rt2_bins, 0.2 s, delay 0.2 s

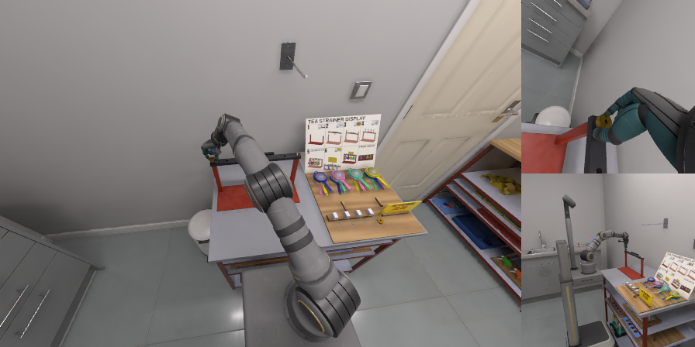R 596 277 1048, 1 0 -100, 54 84 1, 14, tips 13 20 105, 12 56 106, 5 38 59. Base. Head -8 47. Camera 19 148 1553, 67 -10 -73, -14 -99 0

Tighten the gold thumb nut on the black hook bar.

0 128 128 128 128 128 128 216 119 133 128 137 124 128 128 128 128 128 128 128 128 128
